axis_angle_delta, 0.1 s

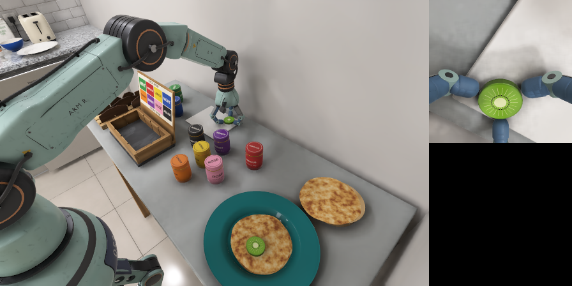R 595 253 9, 1 -1 -100, -31 95 -1, 48, tips 0 -32 132, 28 16 132, -28 16 132. Base. Camera 217 -407 565, 31 69 -66, 87 -49 -10

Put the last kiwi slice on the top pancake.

position: 0.1 0.0 0.0; rotation: -0.71 -0.71 0.00 0.1; gripper: 4.3; thumb: 0.0 0.5 0.0; index: -0.4 -0.2 0.0; middle: 0.4 -0.3 0.0
base: 0.0 0.0 0.0
